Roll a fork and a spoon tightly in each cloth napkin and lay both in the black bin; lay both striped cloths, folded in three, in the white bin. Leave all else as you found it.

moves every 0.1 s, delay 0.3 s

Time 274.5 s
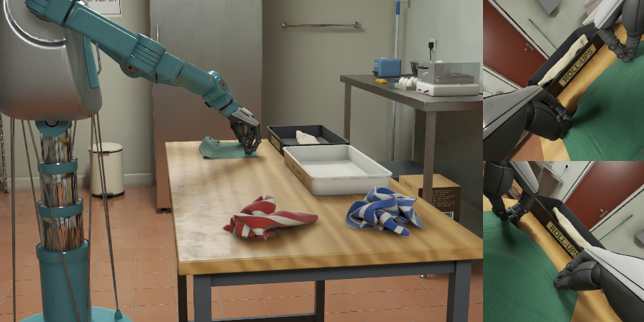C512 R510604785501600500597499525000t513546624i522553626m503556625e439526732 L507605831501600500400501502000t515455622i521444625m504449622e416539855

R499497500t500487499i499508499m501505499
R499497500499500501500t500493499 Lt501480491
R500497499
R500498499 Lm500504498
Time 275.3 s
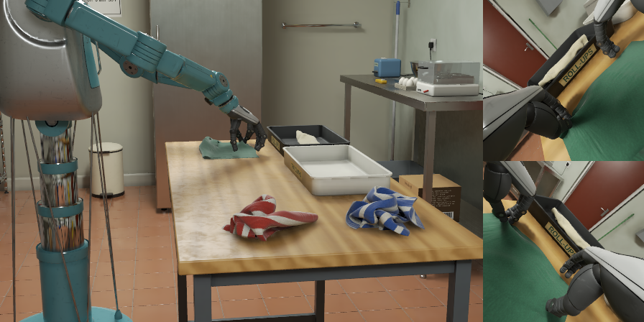C512 R510602785499600499597501525056t515511624i521582626m504582626e440525730 L507605831501600500400501502000t517454622i521445626m504449623e416539855

hold
R500503500
R500506500
R500509500
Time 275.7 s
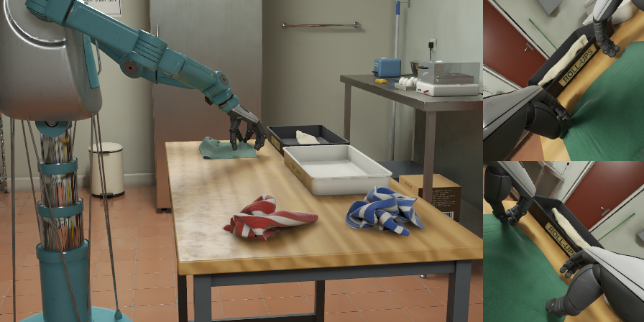C512 R509601785498600499597502525056t515511624i521582626m504582626e441524730 L507605831501600500400501502000t516455622i521445626m504449623e416539856

R500508500
R500506500
R500504500
R500503500
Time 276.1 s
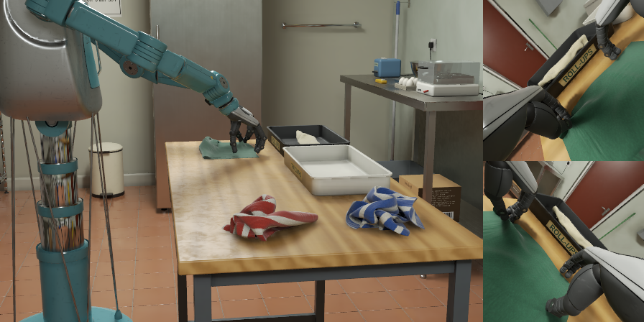C512 R509604785498600499597502525056t515511624i521582626m504582626e440525732 L507605831501600500400501502000t516455622i521445626m504449623e416539856

Rm500501500
hold
hold
R500503500t500502500i500499500m500499500
R501503500t500507500i500496500m500498500
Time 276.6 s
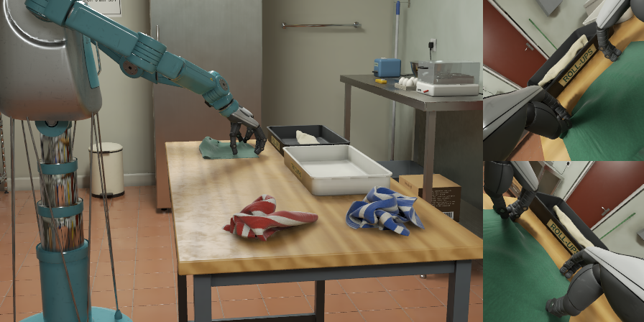C512 R510605785499600500597501525055t515511624i521582626m504582625e440525732 L507605831501600500400501502000t516455622i521445626m504449623e416539856

R502503500t501515498i500491499m500495499
R502503500t501517498i500489499m500494499
R502503500t502522495i500484497m500491498
R502503500t501515497i500487498m500492499
R502502501t500506499i500493499m500494500
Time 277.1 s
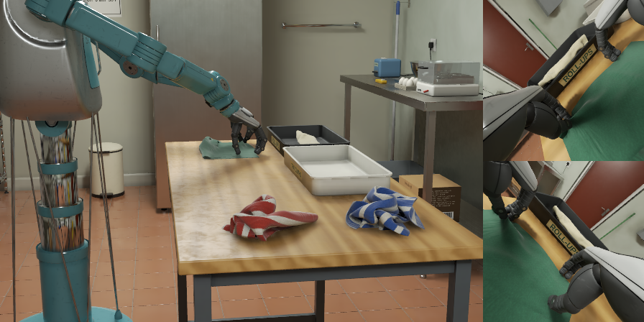C512 R511605785499600500597501525037t516524623i521575625m504577625e440525733 L507605831501600500400501502000t516455622i521445626m504449623e416539856

R502501501t498487504i500505502m500501502
R502501501t499490504i500505502
R502501501t499497501i500501501m500501501
R503502500t500506499i500497500m500499500
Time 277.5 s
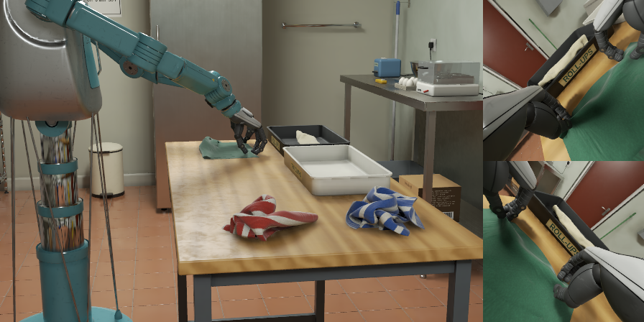C512 R512605785498600499597502525017t516534622i521564624m504569624e440525735 L507605831501600500400501502000t516455622i521445626m504449623e416539856

R503502500t500507499i500496500m500498500
R503502500t501510498i500494499m500497500
R503502500t501512496i500493498m500496499
R503502500t501514495i500490497m500494499
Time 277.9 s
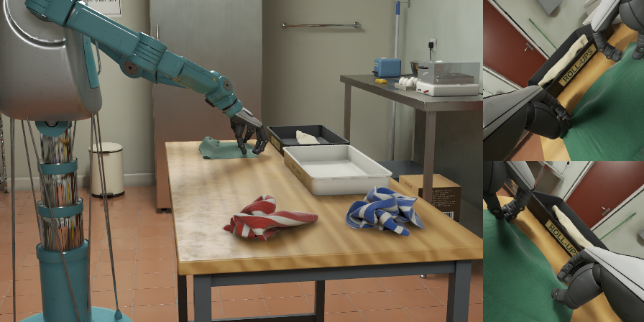C512 R513605786498600500597502525017t515533623i521563624m504568624e440525737 L507605831501600500400501502000t516455622i521445626m504449623e416539856

R502501501t501513495i499491497m500494498
R502501501t501512495i499491497m500494498
R503501501i499490497m500496499
R503501501t502512495m500497500
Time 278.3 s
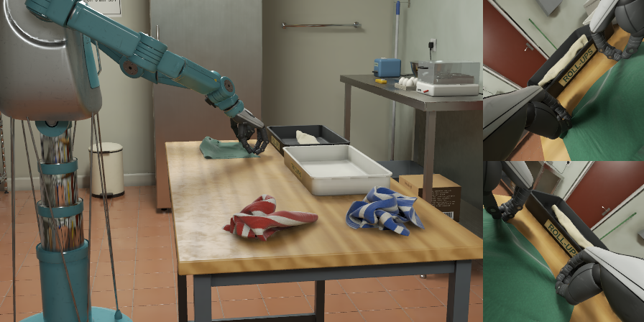C512 R514606786498600499597502525000t516545620i521556623m504562623e440525739 L507605831501600500400501502000t516455622i521445626m504449623e416539856

R503501500t502513495i500489496m500497500
R503501500t503512495i500489496m500497500
R503501501t503513495i500489496m500497500
R503500501t504512495i499489496
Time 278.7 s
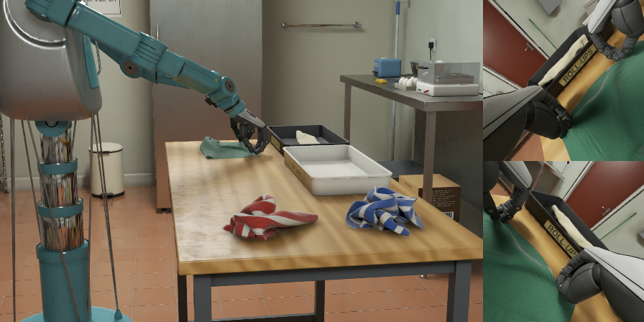C512 R515606786498600499597502525000t514547620i520554623m504557622e440525741 L507605831501600500400501502000t516455623i521445626m504449623e416539856

R503501501i499489495m501497499
Rt505513495i499488495m501496499
R501501501i499488495
Rt502490505i500504502m500502502
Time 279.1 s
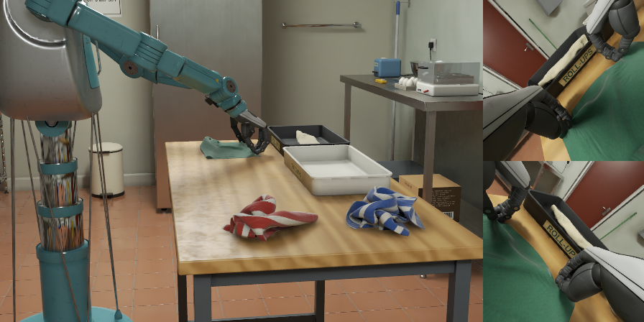C512 R516605786498600499597502525000t513549619i521553623m504556623e439525743 L507605831501600500400501502000t516455623i521445626m504449623e416539856

Rt502493505i499501502m499499502
Rt502495504i499500502m499498502
R500502499t502501501i500498501m500497501
Rt502503500i500496500m500495500
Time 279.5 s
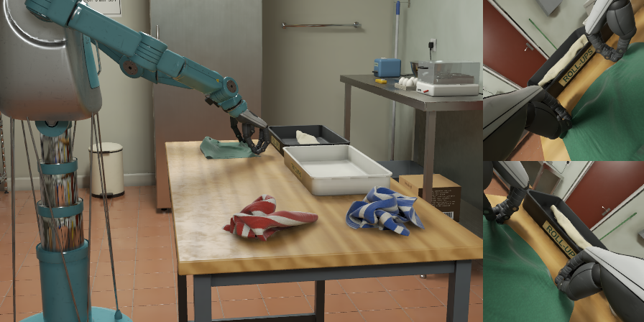C512 R516605787498600500597502525000t513544623i521553624m504557625e439525744 L507605831501600500400501502000t516455623i521445626m504449623e416539856

Rt502504500i500495499m500495500
Ri500495499m500494500 L500500500
R499501500500500501500m500494500 L499497500499500500500
R498500500t503513496i499489496m501494498 L499494500498500499500
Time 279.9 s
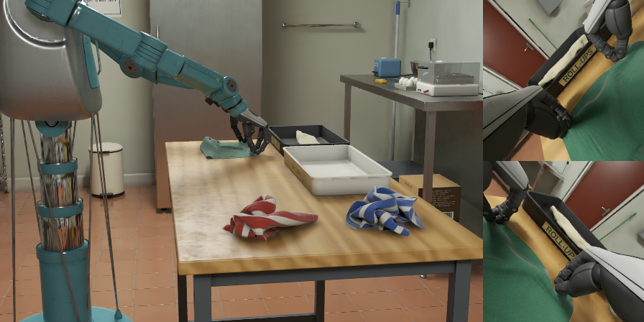C512 R516605787498600500597502525000t513544625i521552626m504552626e440525743 L507605831501600500400501502000t516455623i521445626m504449623e416539856

R498499500501499501500t504525490i497483492m501491495 L499492500497500499500
R499498500t504526490i497484493 L499491500
R499496501501499501500t503510496i498495498m500501498 L499491500498500499500
R500495501501500501500t502488500i498512501m500510499 L499491500497500499500
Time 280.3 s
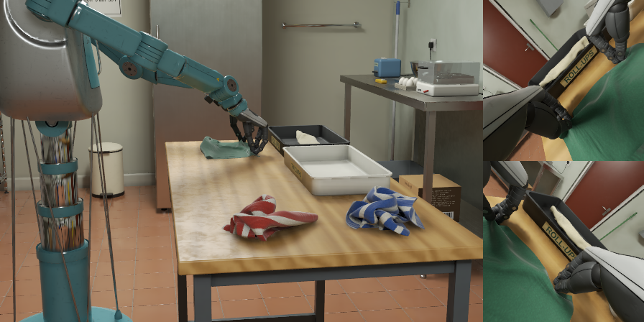C512 R516605787497600500597503526000t514544625i523548625m504549626e440525742 L507603831502600498400502502000t516455623i521445626m504449623e414541858

R500495501501500501500t502475501i500521501m500517500 L498492500497500499500
R499496501501499501500t502481500i501520500m500518500 L498492500498500500500
R499496501501499501500t500485499i499514499m500513500 L499492500498500500500
R499496501501500501500i499506499 L499491499497500499500
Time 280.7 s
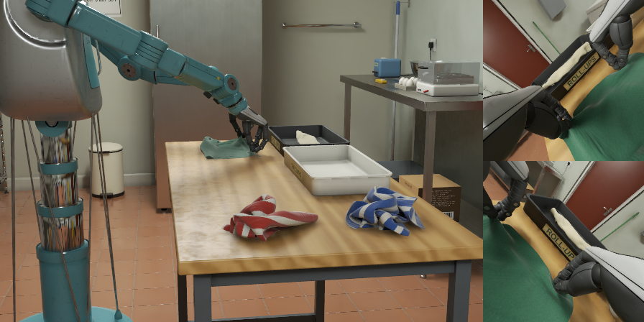C512 R516603787496600501596503527007t515536625i522558626m504559625e440524741 L506599831503600494400503502000t516455623i521445626m504449623e413542860

R499496501501500501500 L499492500
R499497501501499501500 L499492500498500499500
R500497500501499501500 L499493500498500500500
R500497500 L499494500498500500500
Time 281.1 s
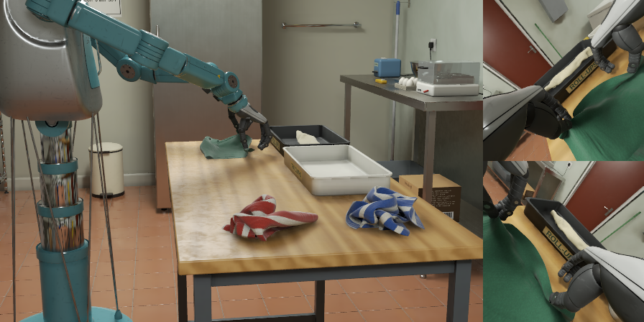C512 R515601788495600503596504527034t515522624i521572625m504572625e441524739 L505596831504600491400504502000t516455623i521445626m504449623e412543862

R499497501501500500500 L499494500498500499500
R499498501 L499494500498500499500
R500498500501500501500 L499495500
R500498500 L499495500499501500500
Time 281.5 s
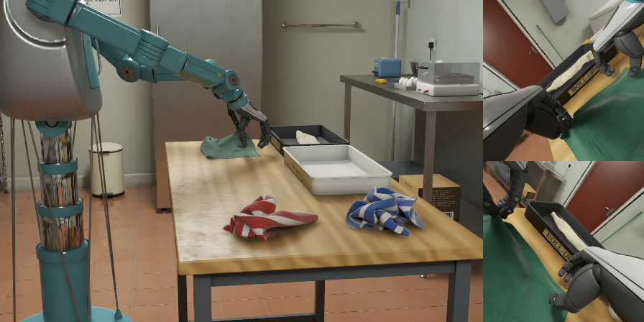C512 R515600788494600504596505528035t515521624i521572625m504572625e441523738 L505593831505599488400505502000t516455623i521445626m504449623e411544864

hold
hold
hold
hold
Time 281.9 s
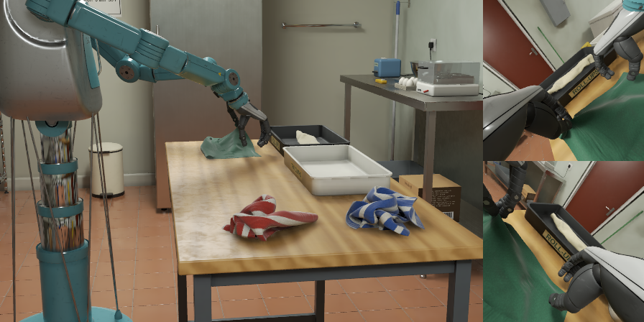C512 R515599788493600505596505528035t515521624i521572625m504572625e441523738 L505591831505599486400505503000t516455623i521445626m504449623e410544865

R497501502500500499500t500495500i500506500m500506500
R494501503t500489500i500511500m500511500
R493502503499500498500t500489500i500511500m500511500
R494503503498501498500
R494505504498501498500
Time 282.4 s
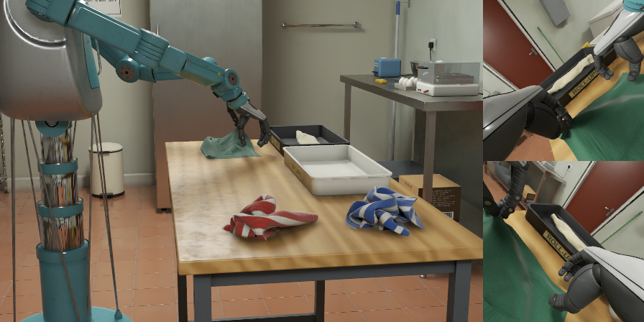C512 R514599789494600505596504528045t515517624i521577625m504577625e441523736 L505591831505599486400505503000t516455623i521445626m504449623e410544865

R495506504
R495507503499501498500
R497506502499501498500
R498506501499501498500
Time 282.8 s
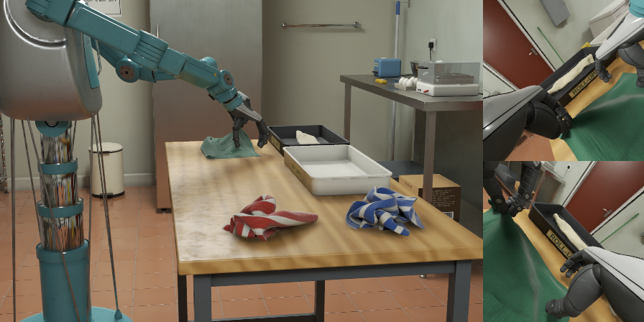C512 R511601790497600503596502527059t515510624i522584625m504584625e440524736 L505591831505599486400505503000t516455623i521445626m504449623e410544865

R498507501
R498507500499500499500
R499505500499500499500
R500503500499501499500
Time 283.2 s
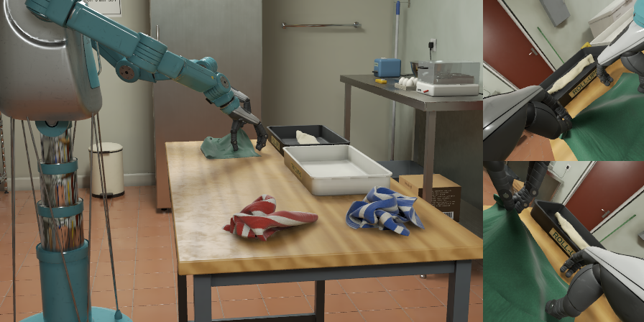C512 R510604791499600502597500526059t515509624i522584625m504584625e440526737 L505591831505599486400505503000t516455623i521445626m504449623e410544865

R500502500
Rm501501500
hold
hold
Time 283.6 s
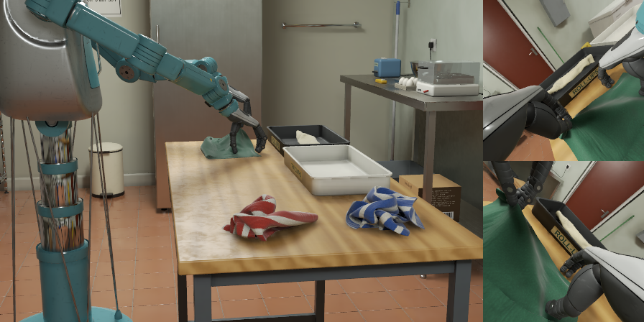C512 R510605791501600500597499525060t515509624i522584625m504584625e439527738 L505591831505599486400505503000t516455623i521445626m504449623e410544865

Rt501504500i500498500m500499500
Rt501509500i499495500m500498500
Rt501514500i499492500m500496500
Rt501511500
Rt500505500i500497500m500497500
Rm500497500
Rt500499500m500498500
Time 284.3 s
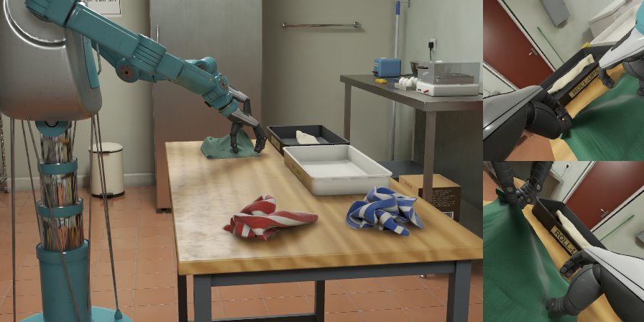C512 R510605791500600500597500525048t515517624i521578625m504582625e439527738 L504591831505599486400505503000t516455623i521445626m504449623e410544865

Rt500498500m500498500
R499502499m500498500
Rt500501500i500498500
Rt500503500
Rt500511499i500493499m500497500
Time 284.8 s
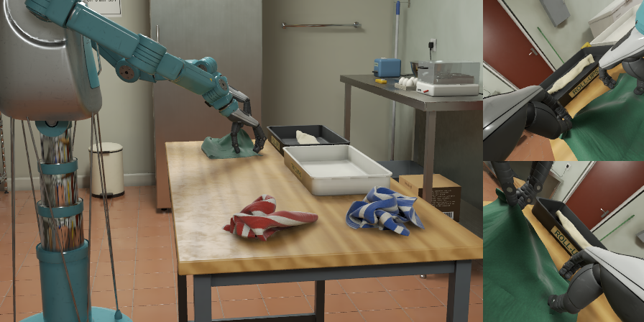C512 R510605791500600500597500525044t515518624i521576625m504578625e439527737 L505591831505599486400505503000t516455623i521445626m504449623e410544865

Rt501518497i500489498m500495499
Rt502521495i500487497m500493498
Rt501516496i500489498m500493499
R499501500t500504499i500496500
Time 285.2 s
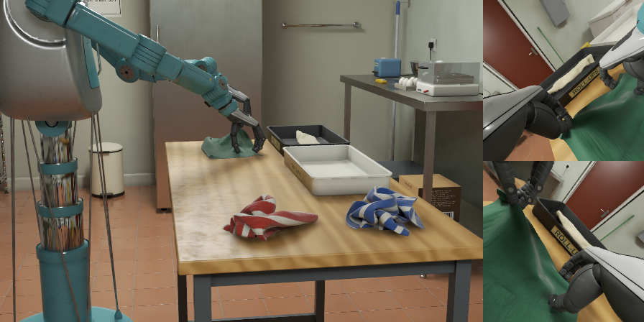C512 R510605791500600500597500525034t515524624i521571625m504575625e439527737 L505591831505599486400505503000t516455623i521445626m504449623e410544865

R499500500t499496502i500501501
Rt499494503m500499501
Rt499492503i500505502m500501501
Rt499492502i500506502m500503501
